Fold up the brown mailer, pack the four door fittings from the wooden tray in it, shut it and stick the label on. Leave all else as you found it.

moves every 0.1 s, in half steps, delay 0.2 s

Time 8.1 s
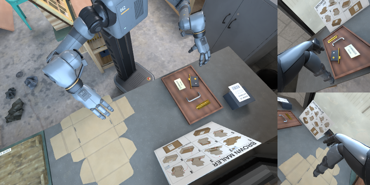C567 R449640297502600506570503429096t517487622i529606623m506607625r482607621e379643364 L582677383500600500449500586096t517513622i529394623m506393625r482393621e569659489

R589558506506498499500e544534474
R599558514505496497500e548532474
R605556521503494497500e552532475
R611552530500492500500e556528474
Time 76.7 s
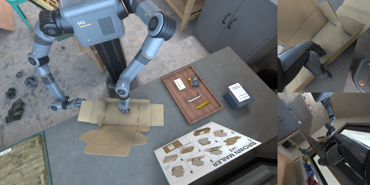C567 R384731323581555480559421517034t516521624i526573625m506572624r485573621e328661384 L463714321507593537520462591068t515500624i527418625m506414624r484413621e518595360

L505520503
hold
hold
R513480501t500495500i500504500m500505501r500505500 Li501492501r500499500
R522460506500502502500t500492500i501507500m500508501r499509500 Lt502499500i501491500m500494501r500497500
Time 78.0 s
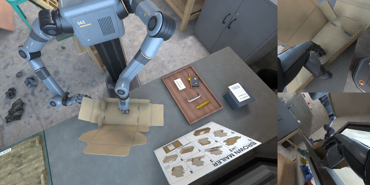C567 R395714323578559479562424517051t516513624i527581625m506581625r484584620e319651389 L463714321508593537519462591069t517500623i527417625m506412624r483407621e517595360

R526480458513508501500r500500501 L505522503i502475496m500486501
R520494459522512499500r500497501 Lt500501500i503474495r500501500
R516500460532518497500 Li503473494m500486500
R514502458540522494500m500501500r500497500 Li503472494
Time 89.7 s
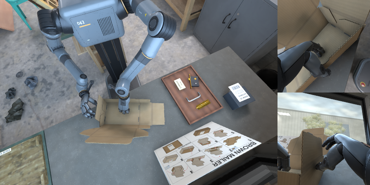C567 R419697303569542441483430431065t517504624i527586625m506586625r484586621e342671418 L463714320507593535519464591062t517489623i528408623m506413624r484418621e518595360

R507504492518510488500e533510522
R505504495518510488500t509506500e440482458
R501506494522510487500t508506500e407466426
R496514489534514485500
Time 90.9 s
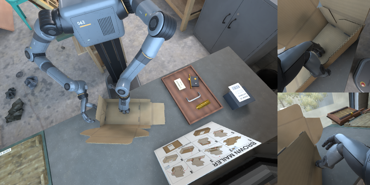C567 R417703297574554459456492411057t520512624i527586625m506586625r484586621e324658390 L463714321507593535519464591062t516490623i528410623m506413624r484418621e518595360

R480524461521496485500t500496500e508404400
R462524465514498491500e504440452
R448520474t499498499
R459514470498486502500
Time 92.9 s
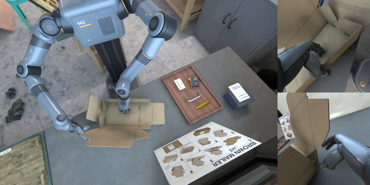C567 R421710276578552534535507407061t516508623i527586625m506586625r484586621e334648353 L463714320507593536519464591062t517490623i528410623m506413624r484418621e518595360

Re528556535
Re534556536
R501500496e542556534
Re550554532
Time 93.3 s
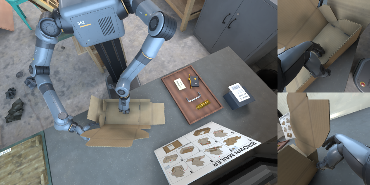C567 R421710276578552534535508407061t516508624i527586625m506586625r484586621e339660361 L463714320507593536519464591062t517490623i528410623m506413624r484418621e518595360

R501500494t502501500e557550529
R501502494498500500500t502501499e565546525
R501502496e563538519
Re537520511
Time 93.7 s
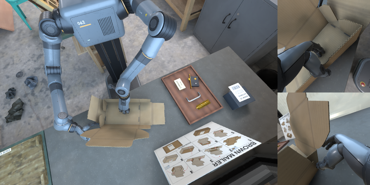C567 R421709276578552534535507407061t517508624i527586625m506586625r484586621e349671368 L463714320507593535519464591062t517490623i528410623m506413624r484418621e518595360

hold
hold
R501500506
R503500516502498500500 L502524512
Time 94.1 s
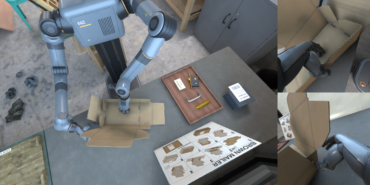C567 R421710276578553533535507407061t517508623i527586625m506586625r484586621e358676370 L463714320507593536519464591062t517490623i528410623m506413624r484418621e518595360

R506500529t500499501 L502526512
R508498539502496500500
R510498545500494502500 L503528514
R512496547500492502500
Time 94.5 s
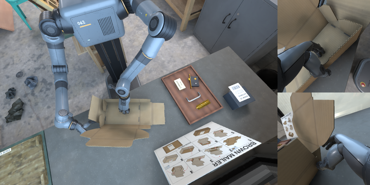C567 R421709282578552535536507407060t517508623i527586625m506586625r484586621e357677373 L463714320507593535519464591062t517491623i527411623m506413624r484418621e518595360

R512498538502492500500
R514498530504494499500
R518498519510512498500i500498500
R521498510516528497500
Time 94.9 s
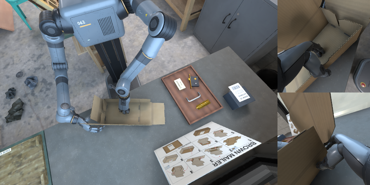C567 R423708291575553539541508409062t517508624i527587625m506586625r484586621e354678380 L463714320507593535519464592063t517491623i527411623m506413624r484418621e519596360

R515498503511522496500
R512500499505508497500t503500500i500498500
hold
Rt507500500i500498500
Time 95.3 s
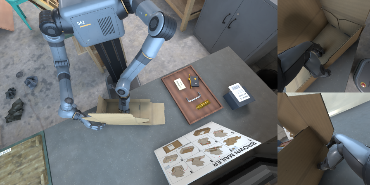C567 R425707293581549532529514405062t512508624i527586625m506586625r484586621e355680387 L463714320507593535519465592063t517491623i527411623m506413624r484418621e519596360

Rt508501500
Rt509501500i500498500e472486494
R513502501t509502500e441470480
R511504502t510502501e433460473
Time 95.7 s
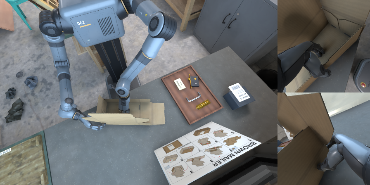C567 R425707293581549533529515406062t512506623i527585625m506586625r484586621e355680387 L463714320507594535519465592063t517492623i527411623m506413624r484418621e519596360

Rt511503501e436454469
R511504502t511503501e442450465
R511504504504502499500t511503501e447448464
Rt511503501e455446460
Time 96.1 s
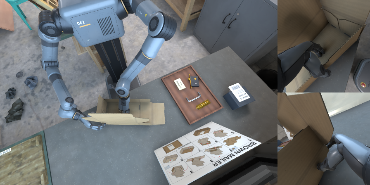C567 R425707293581550533529514405063t514507623i527586625m506586625r484586621e341671381 L463714320507594535519465592063t516492623i527411623m506413624r484418621e519596360

R513504503t512503501e461442459
Re469442458
R513504503e475442458
R511504504t512504501i500497500e481444459
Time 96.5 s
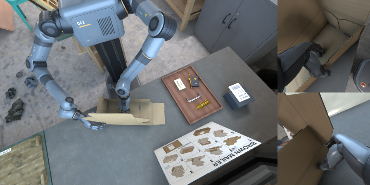C567 R425707293581549533530514406062t515507623i527586625m506586625r484586621e331659372 L463714320507594535519465592063t516492623i527412623m506413624r484418621e519596360

Re487446458 L501526514
Ri500496500m500499499e491448459
R511504502t512504500e496450460
R511506502e500452461
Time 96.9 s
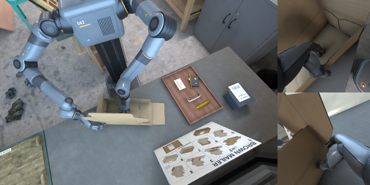C567 R425707293581549533530514406062t516507624i527586625m506586625r484586621e326647364 L463714320507594535519465592063t516492623i527412623m506413624r484418621e519596360

Rt512504500m500498500e503456465
R507504503504510501500e501450467
R501504506502526500500i500495500
R496502509500540500500e504404452
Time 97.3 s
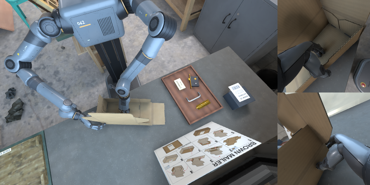C567 R425707293581549533529514405062t517507623i527586625m506586624r484586621e326639357 L463714320507593535519465592063t516492623i527412623m506413624r484418621e519596360

R492500510500546500500e514406448
R489500504500550500500t511504501e514434462
R492500502500550502500
R496498499498548502500t509504501m500501501
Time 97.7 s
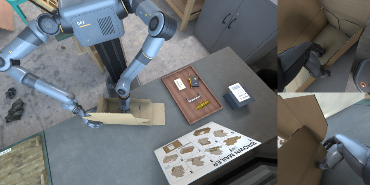C567 R422707294587549510503513401060t518508623i527585625m506585624r484586621e326623350 L463714321506593535519464592064t515493623i527413623m506413624r484418621e519596360

R502496498498546500500i500501500m500501500
R506496501495544503500t508504500i500503500m500501500 L501526512
R513490505486536511500t507504500
R515484515477526517500i500502500
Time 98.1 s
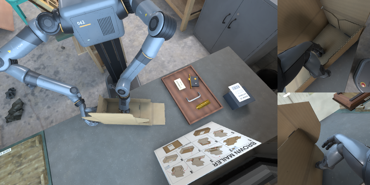C567 R419707295584550480471512405059t519508624i527582625m506585625r484586621e327620348 L463714320507593535518464592063t516492623i527412623m506413624r484418621e519596360

R519478524470520521500t506501500
R518476529468512521500t506497500
R518478525465502518500t505491500
R516482519462492514500t504487500
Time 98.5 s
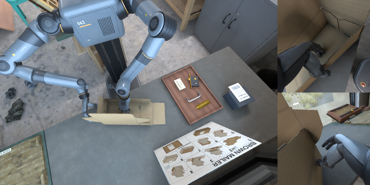C567 R419704300571555457455489411049t520519623i527585625m506586624r484586621e329625346 L463714320507593535518464592063t516492623i527412623m506413624r484418621e519596360

R515484515462486512500t503483500
R517486513464484512500t503481500
R521488510462484514500t503480500
R522490510462484514500t504480500
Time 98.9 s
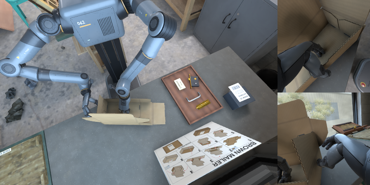C567 R420700304568551447464459416051t519518623i527585625m506586624r484586621e330630347 L463714320507593535518464592063t516492623i527412623m506413624r484418621e519596360

R524490507464484512500t504479500
R523492503469488509500t505479500
R520498500484494503500t507480499
R518504498496498499500t508481499
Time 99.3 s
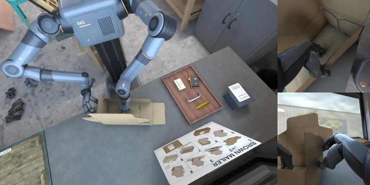C567 R422697306569543441480434428056t515512623i527585625m506586624r484586621e330633348 L463714320507593535518464592063t516492623i527412623m506413624r484418621e519596360

Rt509482498
Rt510484498
R518504498498494502500t511485498
R524502497493484514500t512486499
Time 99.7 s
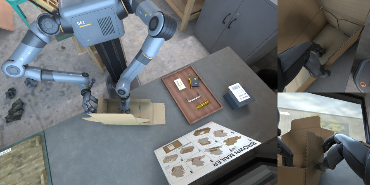C567 R422697306569542440482430431062t514506623i527585625m506586624r484586621e330634348 L463714320507593535518464592063t516492623i527413623m506413624r484418621e519596360

R528500496488476521500t512489499
R530500498489474525500t513492499
R530500498487472525500t512497499
R528500498487472525500t512501500
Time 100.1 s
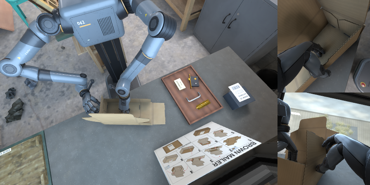C567 R424697306570548447502425434070t515499623i527586625m506586624r484586621e329630348 L463714320507593535518464592063t516492623i527413623m506413624r484418621e519596360

R528500498487472527500t511504500
R529500500487472527500t509507500
R528500498489472527500t508507500
R528500496494474528500t507507500e507466486
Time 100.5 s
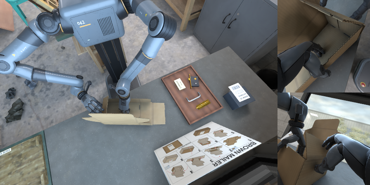C567 R427697307568559457532423445070t519499622i527586624m506586624r484586621e328623347 L463714320507593535519464592063t516492623i527413623m506413624r484418621e519596360

R528502496496476531500t506507500
R529506494499478535500t504507500
R529510494504482536500t503507500
R527512490506490538500t502508500i500498501
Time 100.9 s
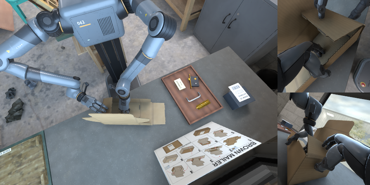C567 R430698308559573467560432457066t521503623i527586624m506586624r484586621e328615346 L463714320507593535519464592063t516492623i527412623m506413624r484418621e519596360

R526516488508498539500t502508500
R526520488509500541500t501508500
R524524489508498539500t501509500e597432435
R525526491511496534500t501509500e637412430
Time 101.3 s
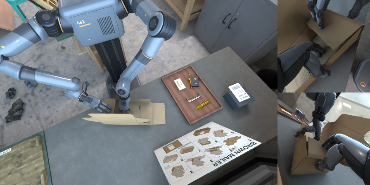C567 R433700308537589475579455458064t520505623i527585625m506586624r484586621e333606341 L463714320507593535518464591062t516491623i527412623m506413624r484418621e518596360

R520526490513494532500t502510500e676398442
R516526486513492534500t503511501e706400469
R512524481513494534500t504512501i500501500e700424497
R510520478518502525500m500499501e637460510
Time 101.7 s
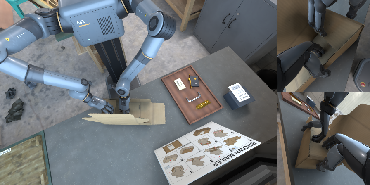C567 R436704309514598485589481459064t516505623i527584625m506587624r484586621e360586328 L463714321507593535518464592063t516492623i527412623m506413624r484418621e518596360

R506520478521512512500t503514500i500501499e567492506
R501518477523520501500t502515500e513512495
R501518475523526493500t502515500r500499500e485522489
R501516475519530486500t502515500e469524488
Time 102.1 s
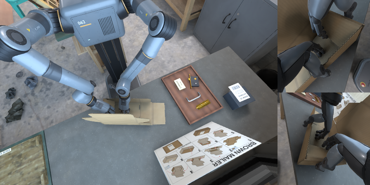C567 R436708308498600500590502455064t518505623i527585625m506586625r484587621e389576328 L463714321507593535519464591062t516491623i527412623m506413624r484418621e518596360

R499512478513530485500r500498500e461524490
R502508481506520489500t503516500e474516493
R505506485e493506497
R507504486500504498500t503516500e500504498
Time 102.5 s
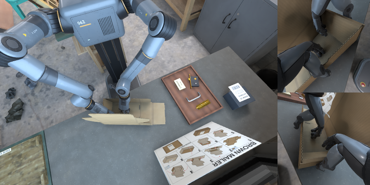C567 R435709306507599513579502439063t517506623i527585624m506586625r484586621e383580326 L463714321507593535519464592062t516491623i527412623m506413624r484418621e518596360

Rr500498500e500506498
Rt504516500
hold
Rt502509500i500497500m500497499r500499500
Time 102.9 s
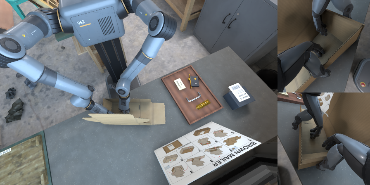C567 R434710306508599514578502438062t516507623i527585624m506586625r484586621e382580326 L463714321507593535519464592062t516491623i527412623m506413624r484418621e518596360

R508504488494498499500t501503500i499495500m500495499
R508506490492494500500t501502500i499495500
R506506491490492500500t501502500i500495500m500495500
R502506491490492500500i500495500m500495500r500501500
R502504491490492500500t501503500i500495500
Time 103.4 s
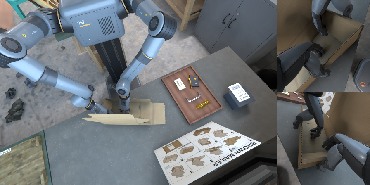C567 R435710306507599511580501440060t516504623i527581625m506582624r484585621e382580326 L463714321507593535519464592062t516491623i527412623m506413624r484418621e518596360

R503504493492492500500i500495500m500495500
R501504494492492502500i500495500m500496500
R501504494492492502500i500496500m500499500
R501504496492492502500t500502501i500496500m500501500
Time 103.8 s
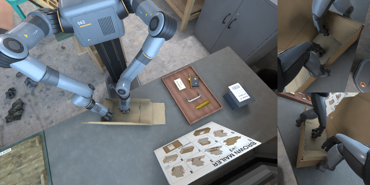C567 R435710306506600505584498446055t517504623i526575625m506576624r484586621e384581326 L463714321506593535519464592062t516491623i527412623m506413624r484418621e519596360

R499504496492490502500i500496500
R497506497492490502500i500496500
R498506498492492502500i500496500
R500506498492492502500i500496500
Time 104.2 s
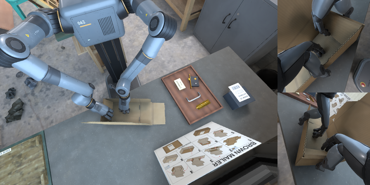C567 R435710306504600499588496452052t517505624i526570624m506577624r484586621e385580326 L463714321506593535519464591062t516491623i527412623m506413624r484418621e519596360

R500506498492490502500i500501500
R498506498492490502500t500507500i500497499m500498500r500499500
R498506500493492504500
R498506498493492504500t500507500
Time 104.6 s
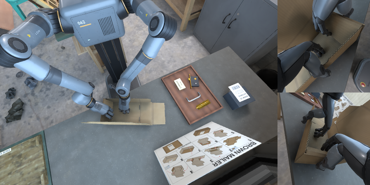C567 R435711306503600492591494459049t517506624i525567625m506577624r484586621e387580326 L463714321506593535519464591062t516491623i527412623m506413624r484418621e519596360

R500504498492490502500t501507500i500495500m500497500r500499500
R498506498492490502500t501508499i499494499m500497499
R498506498492490502500t501509499i499493499m500496499r500498500
R498506498492490502500t500510499i499492498m500496499
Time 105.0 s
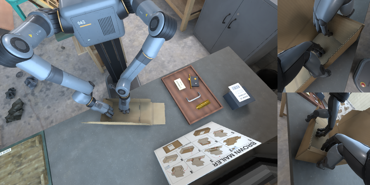C567 R435711306502599486594493465043t517511624i525567624m506575624r484585621e388580326 L463714321506593535519464592062t516492623i527412623m506413624r484418621e518596360

R498506498492490502500t500511499i499492498m500496500e485506497
R497506497492490502500t500512499i499492498m500496500r500498500
R497504497490490502500t500513499i499492499m500496500
R500504498490488502500t500513498i499492498m500496499r500498500
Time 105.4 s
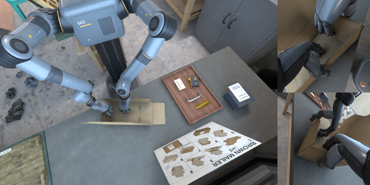C567 R434712307502598479596493473034t517515623i525561624m506570623r484584621e386581326 L463714321506593535519464592062t516492623i527412623m506413624r484418621e518596360

R500506498490488502500t500514498i499491498m500496500r500498500e491506498
R499506496492490502500t500515497i499491498m500496500r500498500
R501504496492490502500t500515497m500496500r500497500
R501504496490488502500t500516497i499492498m500495500
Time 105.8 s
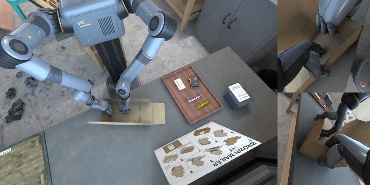C567 R433712307502596472598493482024t517520623i524556623m506565623r484582621e386582325 L463714321506593535519464592062t516492623i527412623m506413624r484418621e518596360

R501506496490488502500t500517496i499492497m500496499r500497500
R501506496492490502500t500518496i499492497m500496499r500497500
R503504495492490500500t500519495i499492497m500496499r500497500
R505504495490488500500t500518495r500497500
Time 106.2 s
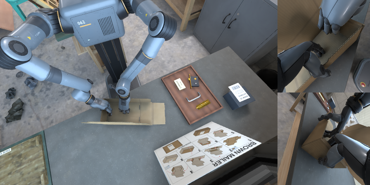C567 R432713308502594466599494490013t517525623i524550623m506560623r485579621e385583325 L463714321507593535519464592062t516492623i527412623m506413624r484418621e518596360

R505506495490488500500t500519494i499492497m500496499r500497500e487510497
R505504495493492497500t500521494i499491497r500497500e472512496
R503502493494494493500i499490496m500497499r500496499
R502500491496494491500t501523493i499487496m500497500e457518499
